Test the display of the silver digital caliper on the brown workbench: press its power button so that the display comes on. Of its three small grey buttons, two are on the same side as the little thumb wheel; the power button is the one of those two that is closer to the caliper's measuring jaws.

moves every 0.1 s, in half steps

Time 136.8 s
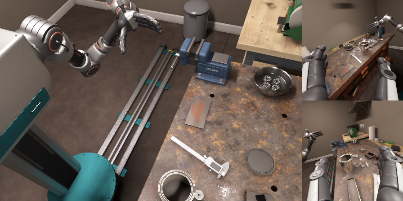C554 R487640240559507581580510441126t500425645i523574647m500574647r477574647e382676220 L478634415543507410413531461127t500576645i523426647m500426647r477426647e403693446

hold
Lt500492504i500504502m500504502r500504502
Lt500462511i500514506m500514506r500514506
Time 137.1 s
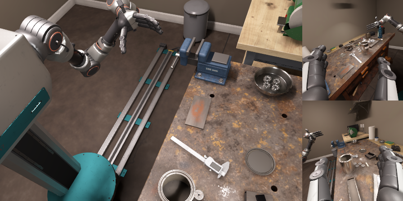C554 R487640240559507581580510441126t500425645i523574647m500574647r477574647e382676220 L478634415543507410413531461127t500575645i523426647m500426647r477426647e403693447

Lt500429507i500537510m500537510r500537510
Lt500404490i500558507m500558507r500558507
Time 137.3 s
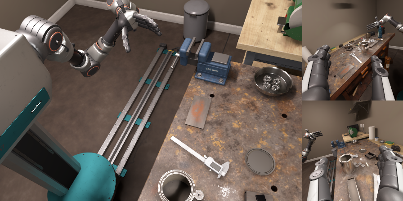C554 R487640240559507581580510441126t500425645i523574647m500574647r477574647e382676220 L478634415543507410413531461092t500548654i523439652m500439652r477439652e403693446

Lt500413476i500546504m500546504r500546504
hold
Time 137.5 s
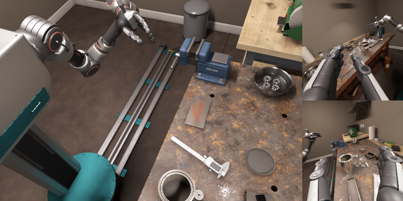C554 R487640240559507581580510441126t500425645i523574647m500574647r477574647e382676220 L478634415543507410413531461000t500492649i523475657m500475657r477475657e403693446

Lt500475486
Lt500491494i500509498m500517498r500509498
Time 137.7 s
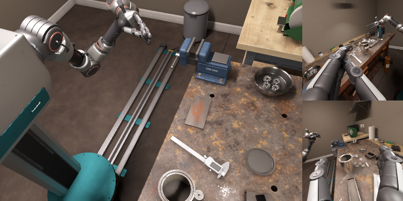C554 R487640240559507581580510441126t500425645i523574647m500574647r477574647e382676220 L478634415543507410413531461000t500480643i523484656m500469658r477484656e403693446

Lt500496496i500511491m500526489r500511491
Lt500508500i500509474m500524473r500509474
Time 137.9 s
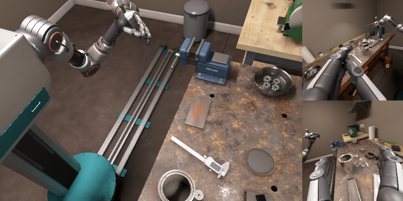C554 R487640240559507581580510441126t500425645i523574647m500574647r477574647e382676220 L478634415543507410413531461000t500483645i523491654m500473657r477491654e403693446

Lt500513499i500500458m500519457r500500458
Lt500518500i500495465m500513460r500495465
